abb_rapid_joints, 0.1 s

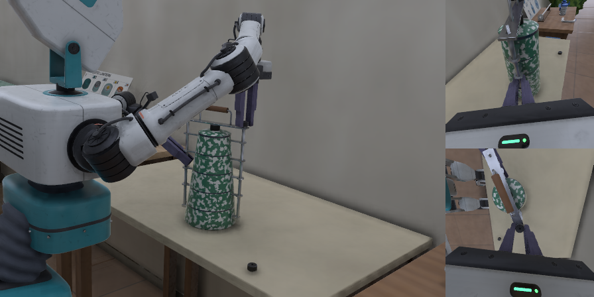R joints 127 21 -104 64 -59 106 -39, 512 -156 312, 0 0 -100, 99 -14 0, 23. L joints 39 24 -27 130 -123 87 4, 449 6 173, 42 -70 -58, -86 -52 0, 8. Torso joints 243. Base. Camera -463 -1113 588, 66 71 -25, 74 -67 6
T_ROB_R: MoveAbsJ [126.7,21.2,-103.6,63.5,-59.5,105.7,-39.5], vmax, fine, tool0;
T_ROB_R: g_MoveTo 23.0;
T_ROB_L: MoveAbsJ [38.6,23.5,-26.5,129.8,-122.6,86.6,4.3], vmax, fine, tool0;
T_ROB_L: g_MoveTo 8.2;
Set_torso [242.8];
Set_base [0.0,0.0,0.0];

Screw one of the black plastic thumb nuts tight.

T_ROB_R: MoveAbsJ [128.1,20.9,-106.3,63.5,-57.5,104.6,-14.7], vmax, fine, tool0;
T_ROB_R: g_MoveTo 0.0;
T_ROB_L: MoveAbsJ [38.6,23.5,-26.5,129.8,-122.5,86.6,4.2], vmax, fine, tool0;
T_ROB_L: g_MoveTo 0.0;
